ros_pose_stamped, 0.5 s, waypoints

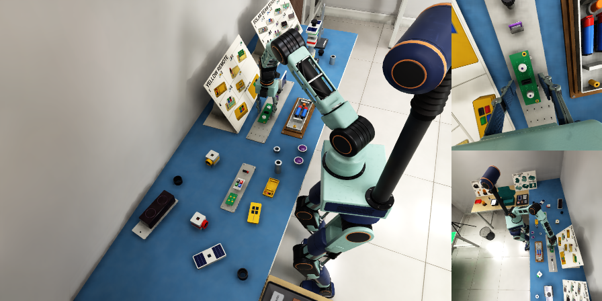R 355 -433 837, 0 0 -100, -97 23 0, 60. Base. Camera 231 797 2036, 18 -61 -77, -98 -19 -8
pose: {position: {x: 0.3549, y: -0.4333, z: 0.8368}, orientation: {x: 0.620, y: -0.784, z: 0.002, w: 0.001}}
gripper: {position: 0.0601}
base: {forward: 0.0000, left: 0.0000, turn_left: 0.000}

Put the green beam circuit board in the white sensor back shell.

pose: {position: {x: 0.3545, y: -0.4332, z: 0.8347}, orientation: {x: 0.621, y: -0.784, z: 0.002, w: 0.001}}
gripper: {position: 0.0331}
base: {forward: -0.0002, left: 0.0001, turn_left: 0.000}
